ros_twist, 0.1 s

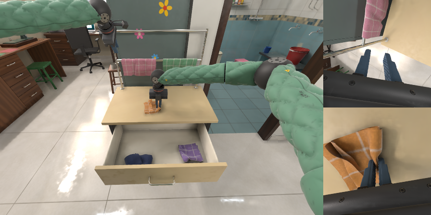R 826 23 815, 0 1 -100, 0 -100 -1, 8. L 925 258 1149, 56 2 -83, -83 -2 -56, 28. Base. Head 0 39. Camera 150 3 1361, 77 0 -64, 0 -100 0

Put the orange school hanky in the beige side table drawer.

right_twist: {linear: {x: -0.001, y: 0.012, z: 0.034}, angular: {x: 0.00, y: 0.00, z: 0.00}}
right_gripper: {position: 0.006}
left_twist: {linear: {x: 0.000, y: 0.000, z: 0.000}, angular: {x: 0.00, y: 0.00, z: 0.00}}
left_gripper: {position: 0.028}
cmd_vel: {linear: {x: 0.000, y: 0.000}, angular: {z: 0.00}}
head: {pan: 0.00, tilt: 0.00}
